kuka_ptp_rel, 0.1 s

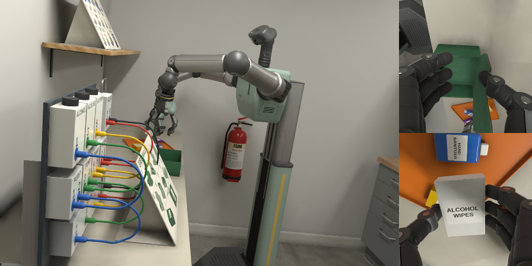R joints 96 56 -111 98 -66 -1 -9, 552 -330 963, 12 6 -99, -77 63 -5, 51, tips 0 -38 145, 23 31 146, 0 31 146, -23 32 146. L joints 111 36 -113 90 -73 25 -48, 577 189 1096, -4 -18 -98, 97 -22 0, 34, tips 0 26 145, 23 -25 146, 0 -25 146, -23 -25 147. Torso joints 826. Base. Camera 850 1787 1451, -26 -94 -21, -96 24 13

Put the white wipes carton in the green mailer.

R: PTP_REL {A1 -0.43, A2 -0.88, A3 0.85, A4 3.24, A5 -0.44, A6 -0.66, A7 2.13}
R: GRIP(36.6)
L: PTP_REL {A1 0.11, A2 -0.02, A3 0.02, A4 -0.01, A5 -0.10, A6 0.09, A7 0.00}
L: GRIP(33.9)
SET_torso({t1 -1.2})
